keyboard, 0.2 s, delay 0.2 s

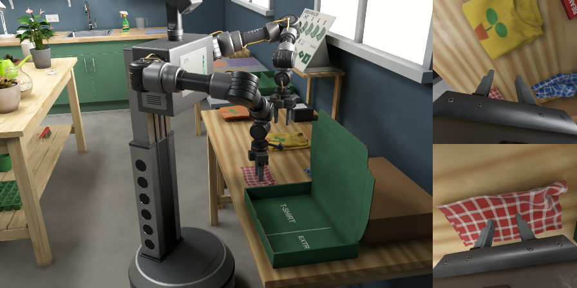R 159 820 1502, -1 100 0, 14 0 -99, 45. L 284 676 1748, 0 100 0, 85 0 -52, 45. Base. Camera 1658, -1 41 91, 100 2 0

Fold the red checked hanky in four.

-
